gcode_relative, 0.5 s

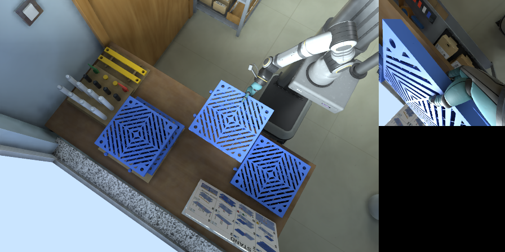R 426 -264 129, 99 -2 11, 11 -3 -99, 22, tips 17 22 106, 20 57 105, 2 55 103. Base. Camera 883 -277 1264, -18 -12 -98, -54 84 -1

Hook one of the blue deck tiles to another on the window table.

G91 G1 X80.4 Y12.0 Z-24.1 A-1.8 B2.5 C0.1 S7.1
